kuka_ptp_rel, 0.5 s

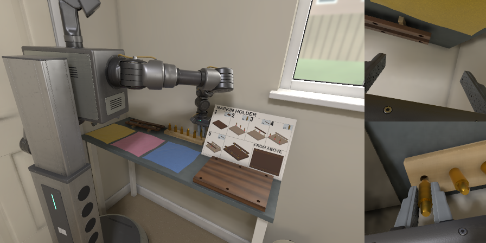R joints 85 56 -109 96 -63 -11 140, 508 -438 63, 12 -3 -99, 19 98 0, 18. L joints -22 0 -9 138 1 -56 -1, 424 187 116, 85 -15 -50, 14 99 -6, 110. Torso joints 786. Base. Camera -560 -684 576, 88 31 -37, 35 -94 3

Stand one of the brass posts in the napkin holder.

R: PTP_REL {A1 2.21, A2 4.29, A3 -0.97, A4 17.15, A5 -3.72, A6 -5.54, A7 12.24}
R: GRIP(0.0)
L: PTP_REL {A1 0.12, A2 0.03, A3 0.00, A4 0.13, A5 -0.01, A6 -0.26, A7 0.06}
SET_torso({t1 -1.1})
